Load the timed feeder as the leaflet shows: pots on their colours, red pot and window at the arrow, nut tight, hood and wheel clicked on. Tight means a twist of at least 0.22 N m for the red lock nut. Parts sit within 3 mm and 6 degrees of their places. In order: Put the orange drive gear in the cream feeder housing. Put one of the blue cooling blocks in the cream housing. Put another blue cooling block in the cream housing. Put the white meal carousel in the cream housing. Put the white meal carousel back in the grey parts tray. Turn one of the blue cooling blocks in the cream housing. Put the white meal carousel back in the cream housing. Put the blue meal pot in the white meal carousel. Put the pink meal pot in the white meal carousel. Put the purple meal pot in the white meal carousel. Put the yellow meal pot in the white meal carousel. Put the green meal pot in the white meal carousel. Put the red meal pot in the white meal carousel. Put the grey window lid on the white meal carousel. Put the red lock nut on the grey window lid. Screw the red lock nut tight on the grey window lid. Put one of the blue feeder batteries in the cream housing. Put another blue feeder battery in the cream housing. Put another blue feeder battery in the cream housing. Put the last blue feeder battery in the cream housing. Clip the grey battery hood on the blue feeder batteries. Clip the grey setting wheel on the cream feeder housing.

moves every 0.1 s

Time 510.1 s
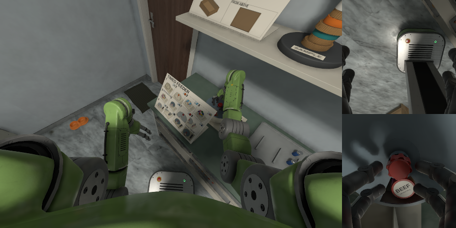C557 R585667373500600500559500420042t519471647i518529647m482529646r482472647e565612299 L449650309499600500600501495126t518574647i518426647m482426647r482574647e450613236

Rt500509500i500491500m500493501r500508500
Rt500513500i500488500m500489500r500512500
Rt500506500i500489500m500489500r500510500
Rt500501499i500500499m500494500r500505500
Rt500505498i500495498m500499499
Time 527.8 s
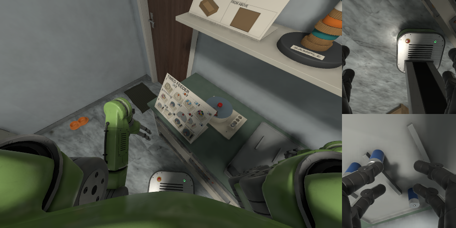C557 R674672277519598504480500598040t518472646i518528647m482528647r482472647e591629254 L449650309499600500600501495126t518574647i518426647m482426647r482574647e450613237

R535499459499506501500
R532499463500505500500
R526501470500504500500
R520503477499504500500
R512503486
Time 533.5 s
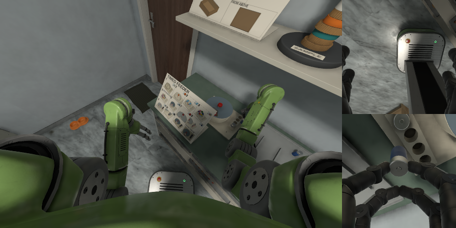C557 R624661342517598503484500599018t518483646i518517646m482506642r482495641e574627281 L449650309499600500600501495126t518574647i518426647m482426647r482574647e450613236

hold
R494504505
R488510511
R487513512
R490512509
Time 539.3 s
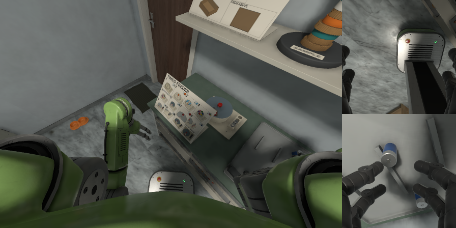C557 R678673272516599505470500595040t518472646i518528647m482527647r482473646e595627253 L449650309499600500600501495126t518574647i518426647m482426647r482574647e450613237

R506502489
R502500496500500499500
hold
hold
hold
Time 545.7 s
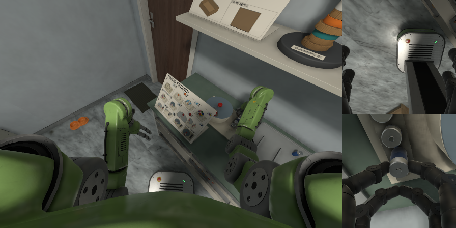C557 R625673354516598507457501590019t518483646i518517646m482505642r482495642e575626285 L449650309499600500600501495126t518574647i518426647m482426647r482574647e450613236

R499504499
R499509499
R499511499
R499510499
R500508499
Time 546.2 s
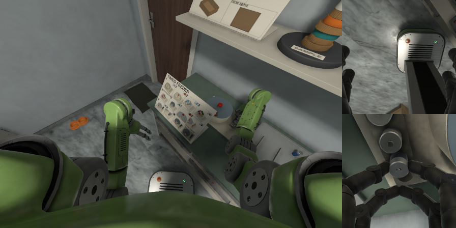C557 R625677354516598507457501590019t518483646i518517646m482505642r482495642e575627284 L449650309499600500600501495126t518574647i518426647m482426647r482574647e450613236

R500505499
R500502499
R499500499
hold
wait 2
Rt500517493i500475490m500486493r500514493
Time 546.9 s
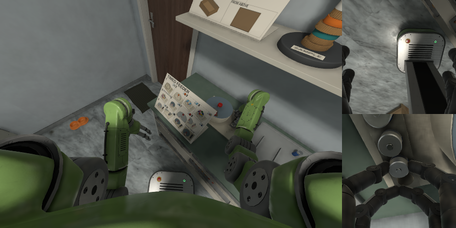C557 R625679354516598507457501590019t518483646i518517646m482505642r482495642e574628284 L449650309499600500600501495126t518574647i518426647m482426647r482574647e450613236

Rt500506498i500491497m500495498r500505498
Rt500499500i500501500m500501500r500499500
Rt500499500r500499500
Rt500499500i500501500m500501500r500499500
Rt500498500i500501500m500502500r500498500
Rt500494500i500505500m500508501r500492501
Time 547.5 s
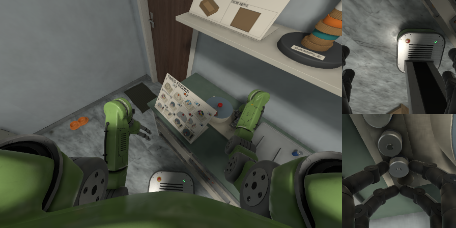C557 R625679354516598507457501590025t518479646i518521647m482508643r482492643e575628284 L449650309499600500600501495126t518574647i518426647m482426647r482574647e450613236

Rt500490500i500509500m500516503r500484503
Rt500494500i500507500m500516503r500484503
Rm500512502r500488502
Rm500507501
Rr500496501
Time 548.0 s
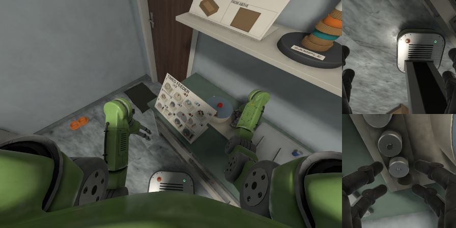C557 R625679354516598507457501590040t518472646i518528647m482526646r482474646e575628284 L449650309499600500600501495126t518574647i518426647m482426647r482574647e450613236

R499497499
R500490499
R502482497
R511480490500501499500
R521482482501502499500
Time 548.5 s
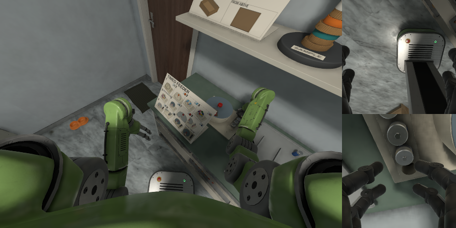C557 R628673352517598507457501591040t518472646i518528647m482527646r482472646e575627284 L449650309499600500600501495126t518574647i518426647m482426647r482574647e450613236

R532489474501503498500
R539495470501503498500
R542499467501503498500
R543499467501503497500
R543500467500503497500
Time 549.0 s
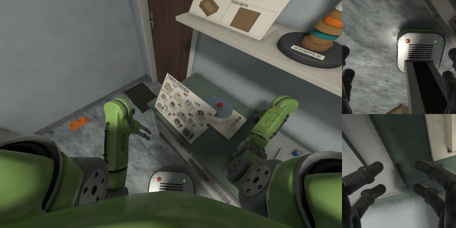C557 R649671336521597509462500593041t518472646i518528647m482527646r482472646e582627278 L449650309499600500600501495126t518574647i518426647m482426647r482574647e450613237

R542499468501503497500
R542499467501503497500
R541499466501503497500
R542499466501502497500
R541500467501502497500
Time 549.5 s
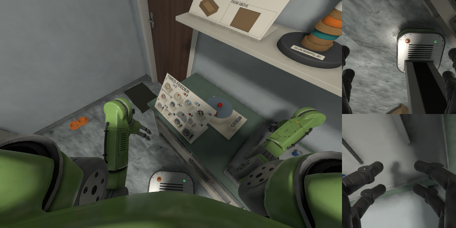C557 R671671320525596509466500594040t518472646i518528647m482527646r482472646e591625272 L449650309499600500600501495126t518574647i518426647m482426647r482574647e450613237

R542498467501502496500
R541499467
R541499467501501497500
R540499468501501497500
R537499471501501497500
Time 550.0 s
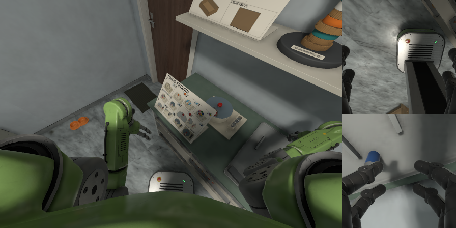C557 R693672304530595510468500595040t518472646i518528647m482527646r482472646e603619267 L449650309499600500600501495126t518574647i518426647m482426647r482574647e450613237

R532499474501501497500
R525501480500500497500
R517504485500500498500
R508502492
hold
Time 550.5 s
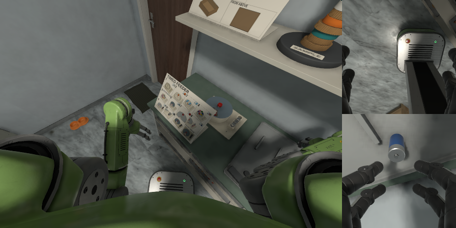C557 R703673296532594510469500595040t518472646i518528647m482527646r482472646e610613264 L449650309499600500600501495126t518574647i518426647m482426647r482574647e449613237

hold
hold
hold
hold
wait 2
R499505498
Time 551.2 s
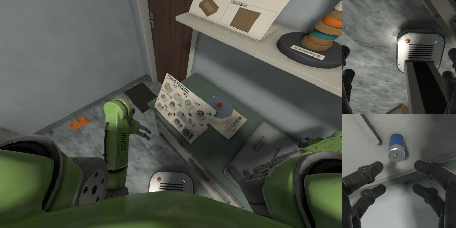C557 R703673296532594510469500595040t518472646i518528647m482527646r482472646e610613264 L449650309499600500600501495126t518574647i518426647m482426647r482574647e449613237

R499510497
R499514497
R499512498
R499510498
R499506499
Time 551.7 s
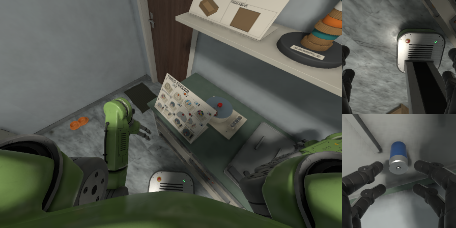C557 R703680295532594510469500595040t518472646i518528647m482527646r482472646e610614264 L449650309499600500600501495126t518574647i518426647m482426647r482574647e449613237

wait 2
R499499499
hold
Rt500502500i500497500m500498500r500503500
Rt500508500i500491500m500492500r500508500
R499499499t500512500i500487500m500489500r500512500
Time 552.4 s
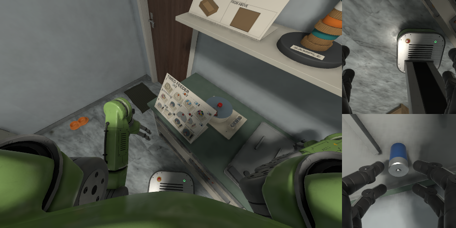C557 R703681295532594510469500595034t518475646i518525647m482525646r482475647e610614264 L449650309499600500600501495126t518574647i518426647m482426647r482574647e449613237

Rt500512500i500487500m500489500r500512500
Rt500502499i500496498m500497499r500504499
Rt500509496i500485493m500488495r500512495
Rt500517491i500473486m500478489r500521488
R499498500t500522489i500469484m500475486r500525486
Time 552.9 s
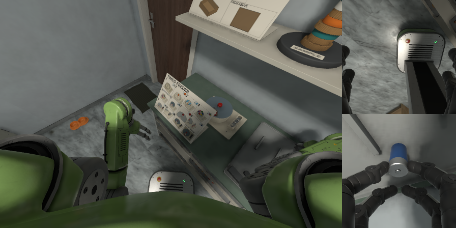C557 R703681295532594510469500595020t518482646i518517646m482507642r482494642e610614264 L449650309499600500600501495126t518574647i518426647m482426647r482574647e449613237

R496493502501499499500t500521490i500470485m500484491r500516491
R492488506501498499500t500522490i500468484m500483491r500517491
R484486513500496500500m500483492r500517492
R478486521500494500500
R470488528500492500500
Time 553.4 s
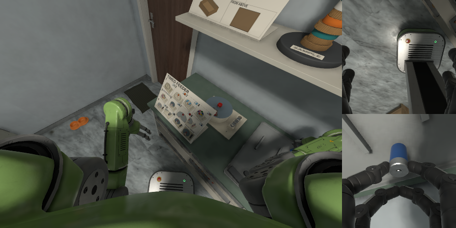C557 R698676301532594513464500593019t518483645i518518646m482505642r482495642e605618265 L449650309499600500600501495126t518574647i518426647m482426647r482574647e449613237

R466488532500490500500
R463488535500489500500
R462488536500489501500
R462489537500489501500
R462489537500488501500
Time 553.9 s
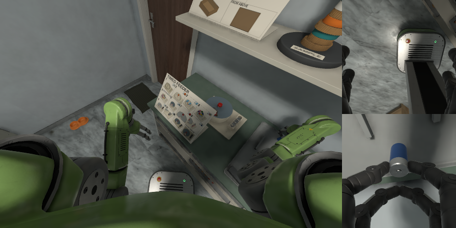C557 R680670319530594518447500585019t518483645i518518646m482505642r482495642e595624269 L449650309499600500600501495126t518574647i518426647m482426647r482574647e450613237

R462489536500488500500
R462489536500488500500
R462489536500488501500
R462489537500488501500
R463489536500488500500
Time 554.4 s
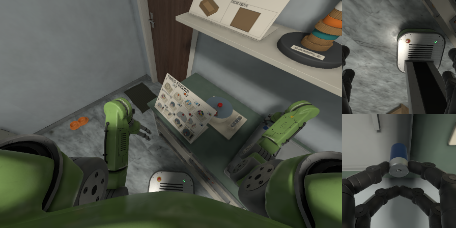C557 R660665338525594523431500572019t518483645i518518646m482505642r482495642e587625275 L449650309499600500600501495126t518574647i518426647m482426647r482574647e450613237

R464489535500488500500
R466489532501489500500
R470491528501490501500
R475493522500492501500
R481493517500494500500
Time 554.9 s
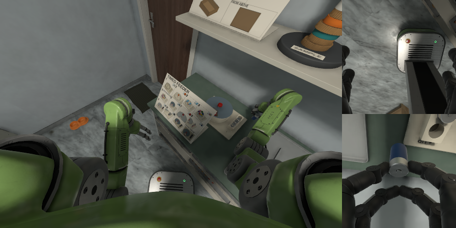C557 R644661354520594528419500558019t518483645i518518646m482505642r482495642e583624281 L449650309499600500600501495126t518574647i518426647m482426647r482574647e450613236

R488496509
hold
R499499499500499501500
hold
R500498499
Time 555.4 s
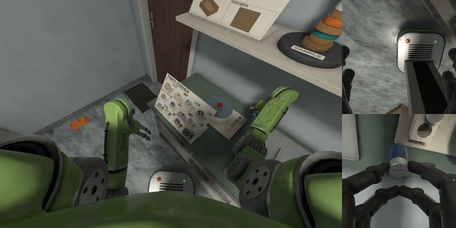C557 R641660357519594528417500555019t518483645i518518646m482505642r482495642e582624282 L449650309499600500600501495126t518574647i518426647m482426647r482574647e450613236

B501501500
B505506495
B512516486
B521527476
R495498502500500499500 B530536467
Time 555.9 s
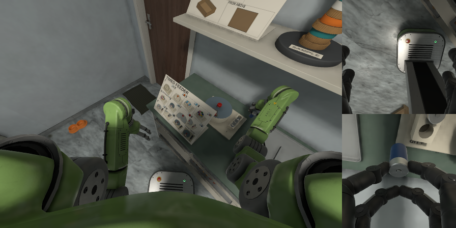C557 R640660358518594528417499555019t518483645i518518646m482505642r482495642e580624284 L448649310499600500600501495126t518574647i518426647m482426647r482574647e448613238

B537544461
R497500503 B540548457
B541550455
B540548456
B536544460
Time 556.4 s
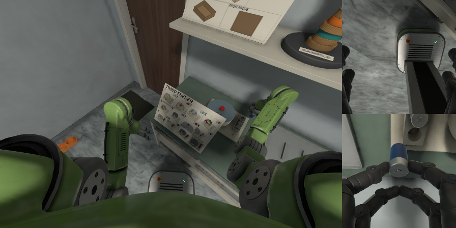C557 R642660357519594528417501555019t518483645i518518646m482505642r482495642e583624282 L450650309500600500600500495126t518574647i518426647m482426647r482574647e451613236

B530536467
B523527475
B514516485
hold
hold
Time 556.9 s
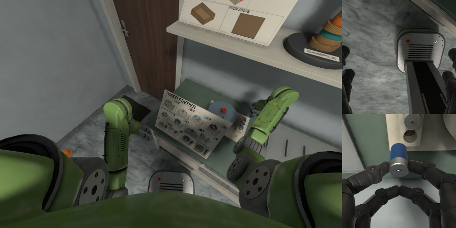C558 R642660356519594528417501555019t518483645i518518646m482505642r482495642e584624280 L450650308500600499600500495126t518574647i518426647m482426647r482574647e451613234

hold
hold
hold
hold
hold
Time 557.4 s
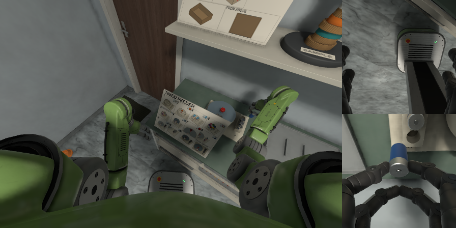C557 R641660357519594528417500555019t518483645i518518646m482505642r482495642e582624283 L449650309499600500600501495126t518574647i518426647m482426647r482574647e450613237

hold
hold
hold
R493504503
R486510508
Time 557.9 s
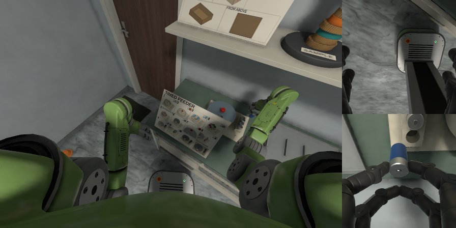C557 R641661357519594528417500555019t518483645i518518646m482505642r482495642e581624283 L449649309499600500600501495126t518574647i518426647m482426647r482574647e449613237

R484514509
R488513506
R492513503
R495512501
R498510500
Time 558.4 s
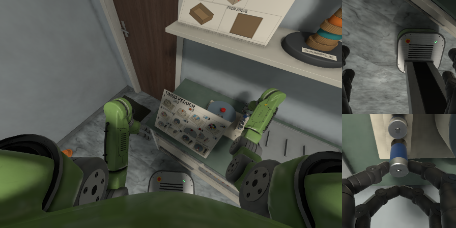C557 R636668360519594528417500555019t518483645i518518646m482505642r482495642e579626282 L449650309499600500600501495126t518574647i518426647m482426647r482574647e450613236

R499508499
R500506499
R499505499
R499503499
hold
